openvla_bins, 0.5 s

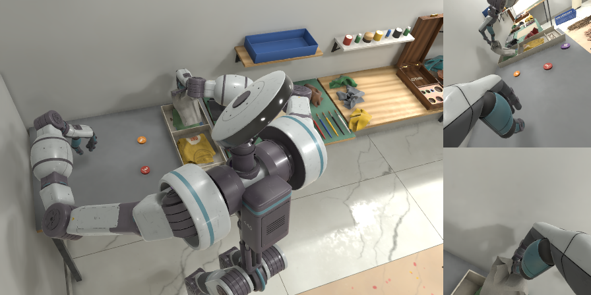R -206 -303 1925, -21 31 93, -24 -94 26, 0, tips 20 46 154, 28 64 155, 6 63 153. L -615 8 1727, -15 64 75, -73 44 -52, 22, tips 21 -37 153, 30 -79 155, 6 -79 154. Base. Camera 1531, 10 -61 -78

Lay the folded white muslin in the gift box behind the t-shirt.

126 139 146 128 128 128 0 128 128 128 128 128 128 128 128 128 128 128 128 128 128 128 48 128 128 128 128 128 128 128 128 128 128 128 128
